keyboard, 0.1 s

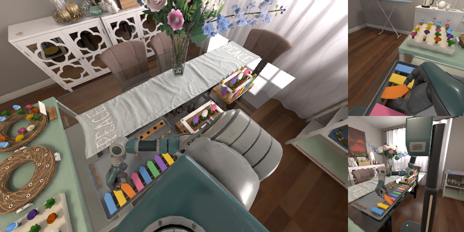R -257 686 -13, 33 85 -42, -78 0 -62, 18, tips 15 23 124, 15 68 125, 6 44 71, -10 40 64, -21 40 58. Base. Head -46 60. Camera 755, 0 87 50, 100 0 0

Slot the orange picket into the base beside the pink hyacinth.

> a2 r9 w6 e1 x15 thumb 0 1 0 middle 0 0 -1 ring 0 0 -1
